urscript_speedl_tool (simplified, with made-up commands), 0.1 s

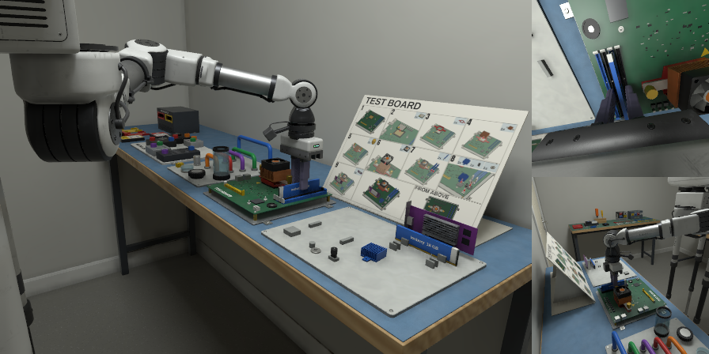R 89 300 938, 1 100 0, -57 0 82, 20. Base. Camera 353, 0 29 96, 100 -1 0

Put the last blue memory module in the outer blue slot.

speedl(in_tool([-0.001, 0.000, -0.036, 0.00, 0.00, 0.00]), a=5)
rq_move(209)
set_base([0.000, 0.000, 0.00])
